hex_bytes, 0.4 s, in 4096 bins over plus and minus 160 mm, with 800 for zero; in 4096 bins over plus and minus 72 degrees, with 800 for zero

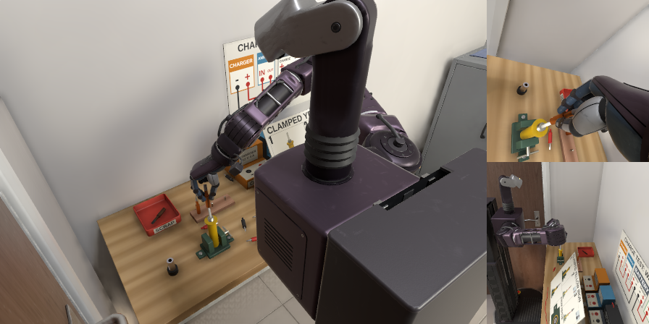R -117 505 577, 0 100 0, -99 0 10, 4, tips 13 30 105, 20 47 105, 5 46 105, -8 36 48, -18 34 44. Base. Camera 697, -3 58 82, 100 6 0

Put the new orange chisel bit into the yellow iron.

7F17FB865800800800FFF800800800800800800800800800800800800800800800800800800
